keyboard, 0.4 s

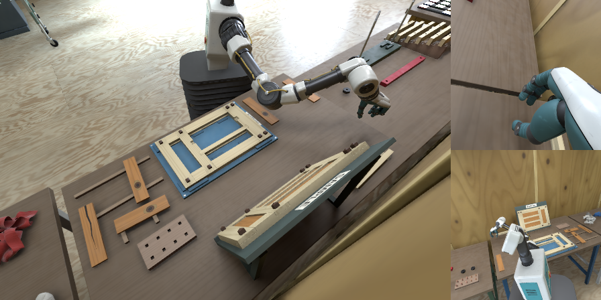R 529 651 664, 4 100 2, 98 -4 21, 32, tips 15 23 125, 24 70 125, 6 71 125, -10 40 66, -22 39 60. Base. Camera 1560, -5 79 61, 100 6 0

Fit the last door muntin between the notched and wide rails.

> a6 f7 s83 e25 l1
